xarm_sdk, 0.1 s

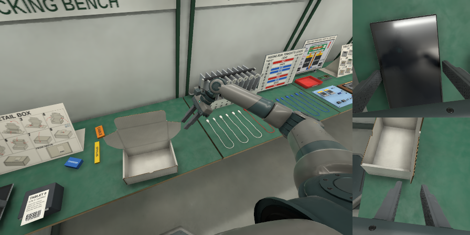R 600 -247 193, 4 57 -82, 100 -9 -2, 39. L 546 707 42, 0 -12 -99, 2 -99 12, 128. Base. Camera 131 -26 774, 65 -24 -72, -34 -94 0
right.set_servo_cartesian([599.5, -246.5, 192.6, -178.9, -34.9, 84.0])
right.set_gripper_position(259)
left.set_servo_cartesian([546.3, 707.0, 41.7, 173.1, -0.1, 1.4])
left.set_gripper_position(850)
base.move(0.0, 0.0, 0.0)

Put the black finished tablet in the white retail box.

right.set_servo_cartesian([599.8, -246.5, 192.3, -178.8, -34.9, 84.0])
left.set_servo_cartesian([546.4, 699.7, 39.3, 175.8, 0.0, 1.4])
base.move(-0.1, 0.1, 0.0)
